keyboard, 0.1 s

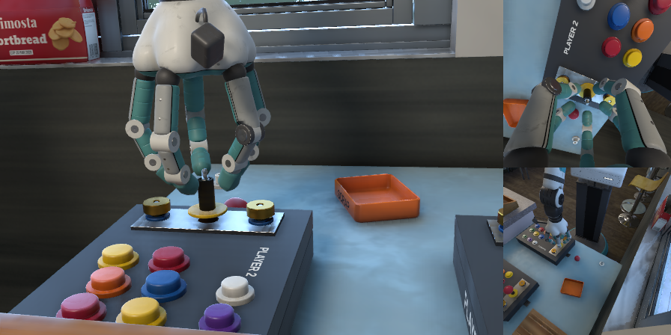R -50 149 507, 0 100 0, -73 0 68, 42, tips 0 -29 147, 27 -9 146, 17 23 146, -17 24 147, -27 -9 146. Base. Camera 1050, -1 28 96, 100 5 0

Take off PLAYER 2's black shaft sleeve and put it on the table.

> f3
